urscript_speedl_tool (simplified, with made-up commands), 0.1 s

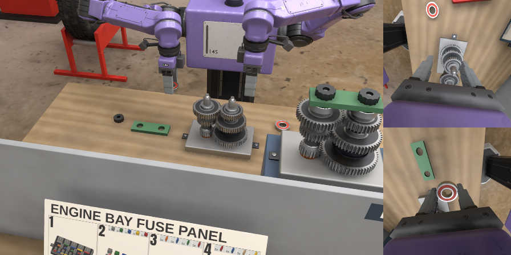R -77 721 1034, 0 100 0, 20 0 98, 48. L 167 646 925, 0 100 0, -23 -1 -97, 66. Base. Camera 1662, -1 66 75, 100 1 0

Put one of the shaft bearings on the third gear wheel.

right: speedl(in_tool([-0.126, -0.086, -0.146, 0.00, 0.00, 0.00]), a=5)
right: rq_move(153)
left: speedl(in_tool([0.129, -0.086, 0.169, 0.02, -0.01, -0.04]), a=5)
left: rq_move(75)
set_base([0.000, 0.000, 0.00])
